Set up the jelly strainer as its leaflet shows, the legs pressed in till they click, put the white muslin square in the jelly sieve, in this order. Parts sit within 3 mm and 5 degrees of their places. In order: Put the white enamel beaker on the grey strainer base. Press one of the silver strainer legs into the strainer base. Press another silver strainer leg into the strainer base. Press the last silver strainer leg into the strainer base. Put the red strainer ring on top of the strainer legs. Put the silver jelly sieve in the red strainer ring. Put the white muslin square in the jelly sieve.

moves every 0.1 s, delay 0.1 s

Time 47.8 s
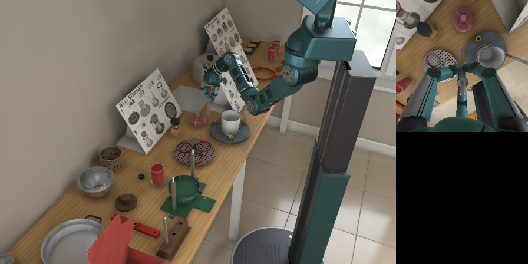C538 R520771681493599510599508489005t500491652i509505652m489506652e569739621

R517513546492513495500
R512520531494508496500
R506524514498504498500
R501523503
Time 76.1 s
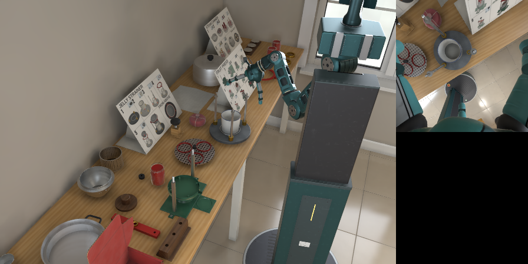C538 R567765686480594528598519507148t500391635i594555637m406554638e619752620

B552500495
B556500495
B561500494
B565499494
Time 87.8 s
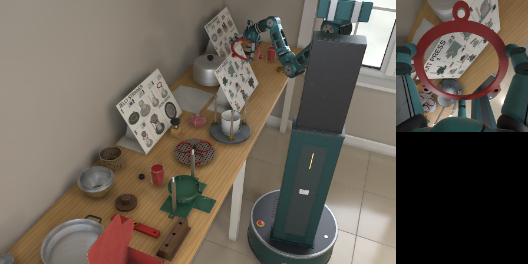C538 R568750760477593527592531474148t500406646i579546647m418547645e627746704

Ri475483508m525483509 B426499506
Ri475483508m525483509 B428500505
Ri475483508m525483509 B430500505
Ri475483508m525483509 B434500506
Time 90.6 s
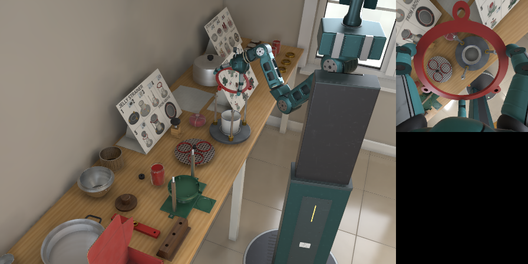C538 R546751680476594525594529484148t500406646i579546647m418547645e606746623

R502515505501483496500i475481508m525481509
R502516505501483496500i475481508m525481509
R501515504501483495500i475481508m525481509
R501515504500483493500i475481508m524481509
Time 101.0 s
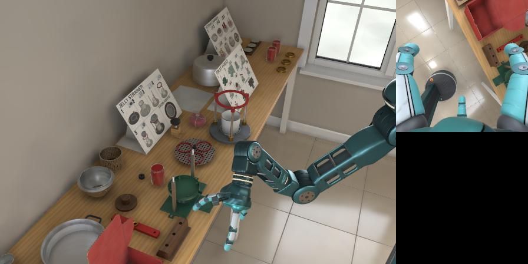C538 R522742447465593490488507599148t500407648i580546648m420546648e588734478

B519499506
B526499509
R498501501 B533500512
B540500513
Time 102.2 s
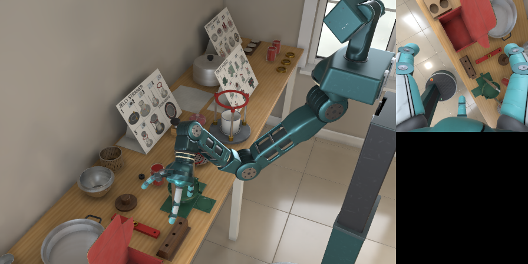C538 R477742471466593488483507598148t500407648i580546648m420546648e545734504

B575502510
B575502509
B574502508
B572502507
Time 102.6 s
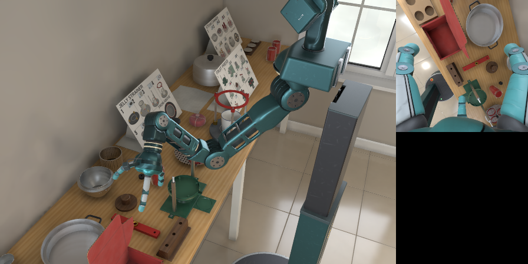C538 R451743483466593487480507598148t500407648i580546648m420546648e518734518

B570501507
B567501506
B564501506
B559501506
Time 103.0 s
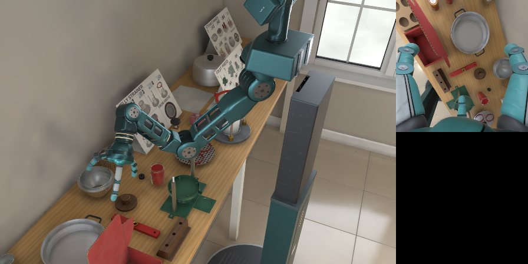C538 R424743495467593486477507597148t500407648i580546648m420546648e487734533

B554501505
B548501505
B541501504
B534501502
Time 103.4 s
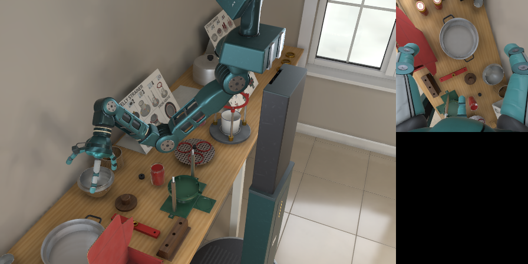C538 R408743502467593485475507597148t500407648i580546648m420546648e473734540

B527501501
B520501500
B512501500
hold
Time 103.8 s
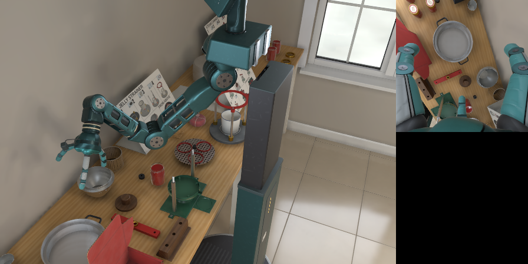C538 R399743506467593485475507597148t500407648i580546648m420546648e461734545

hold
hold
hold
hold
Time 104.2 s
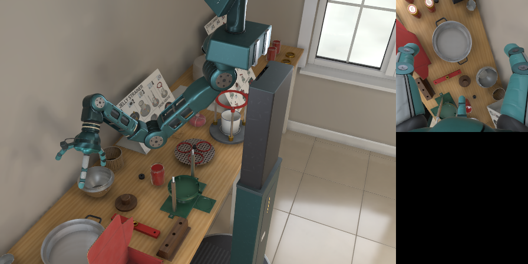C538 R399742506467593485475507597148t500407648i580546648m420546648e461734546

hold
hold
hold
hold
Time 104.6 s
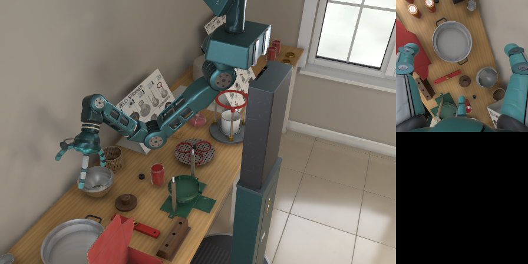C538 R399743506467593485475507597148t500407648i580546648m420546648e461734545

R498506509500504499500 B500500500
R494513519500509498500
R492522528499514498500
R492528534498517499500
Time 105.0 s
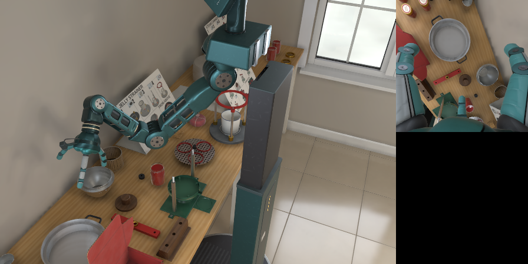C538 R398746511468594488483507598148t500407648i580546648m420546648e462735547

R494532538497519500500
R496533538497519500500
R496534538497519500500
R495534538497518500500
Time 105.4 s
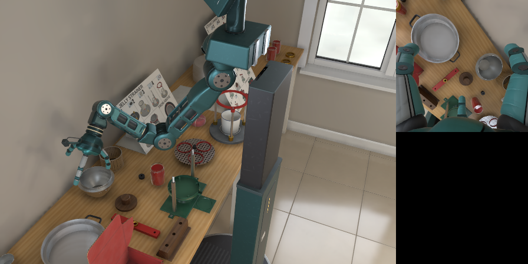C538 R395761528466594493513512598148t500407648i580546648m420546648e472745556

R494534539497518499500
R494534539497518498500
R494533539497518497500
R495533538497518497500
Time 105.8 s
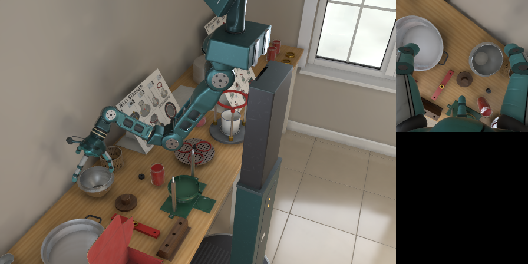C538 R392776545468595497539516591148t500407648i580546648m420546648e478750562

R495533536498517495500
R494531534498516492500
R493527531498515489500
R492523529498513487500
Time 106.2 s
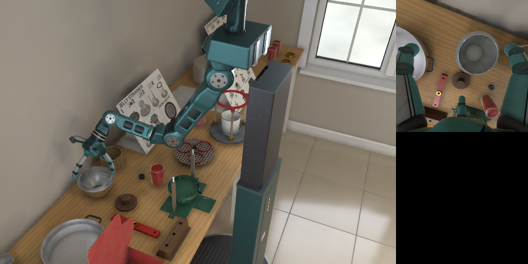C538 R390787558476597500558514580148t500407648i580546648m420546648e479750566

R492523526498511486500
R493523523499509486500
R496520516499507490500
R498515508500504494500
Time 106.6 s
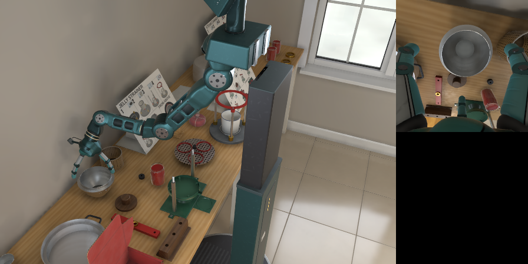C538 R387797568496600500572502570148t500407648i580546648m420546648e469743570

R500510503
R499505501
R500503501500500500500
hold
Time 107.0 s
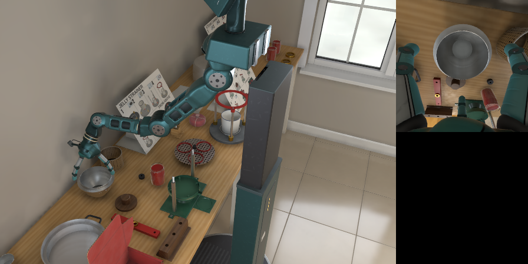C538 R387801570500600500573500568148t500407648i580546648m420546648e465740571

hold
hold
R500508500
R500517500t500504502i498499502m502499502
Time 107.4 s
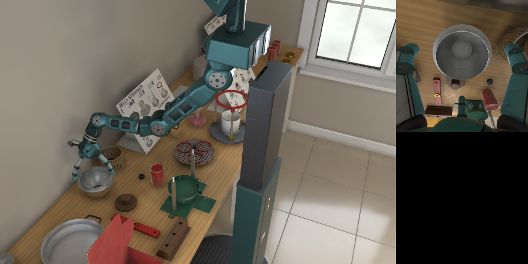C538 R387801570500600500573500568148t500407648i580546648m420546648e465740571

R500524500t500506503i496497502m504498502
R500525500t500504502i498499501m502499501
R500521500t500504502i495497503m505497503
R500515500i497498502
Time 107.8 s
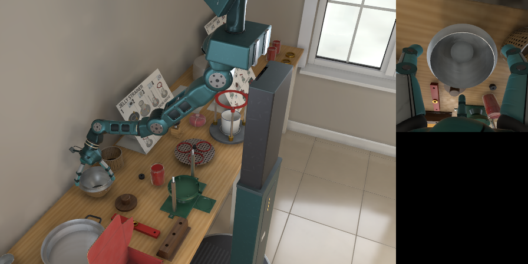C538 R387811570500600500573500568148t500412650i577544650m423545650e464738572

R500508500i496498502
Rt500502501m502499501
R500500500t500504501i493496503m507496503
Rt500501501i499500501m501499501
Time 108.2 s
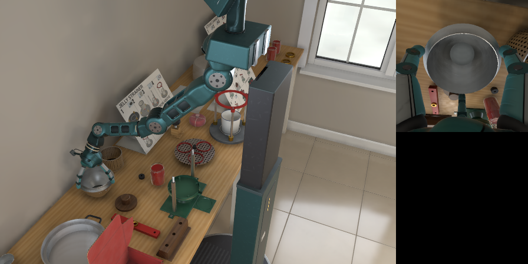C538 R387814570500600500573500568148t500416652i572541653m428542653e462737572

Rt500501500i498499500m502499500
Rt500506500i494497499m505497499
Rt500512500i491495499m509495499
Rt500503501i498499501m502499501
Rt500506502i491495503m508495503
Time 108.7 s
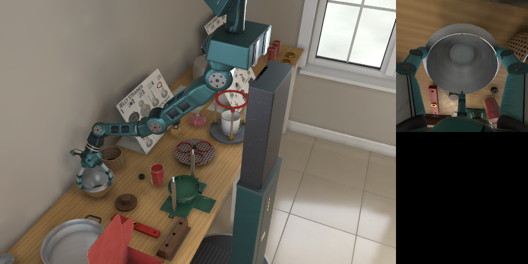C538 R387814570500600500573500568137t500423652i566538652m433538652e462737572

Rt500513504i481489505m519489505
Rt500517503i477487504m524486504
hold
R500499500
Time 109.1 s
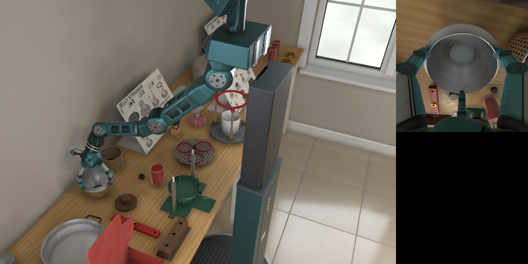C538 R387814570500600500573500568135t500424654i565537654m434538654e462737572

R500490500i478488503
R501479501500501501500
R507469506500502503500
R517465512500503504500
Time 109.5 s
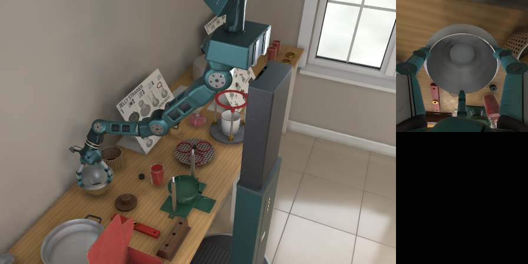C538 R387809570499600500574501567135t500424654i565537654m434538654e464739572

R528466519500505506500
R537469525501506508500
R542474528502508509500
R543477529502509509500
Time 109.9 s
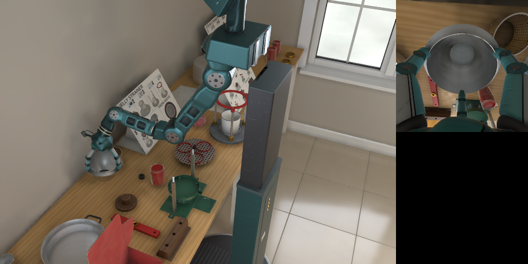C538 R399795579488599501578508562135t500424654i565537654m434538654e480750573

R544480529502509508500
R544481529502509507500
R543482530502511506500
R543483531501512504500
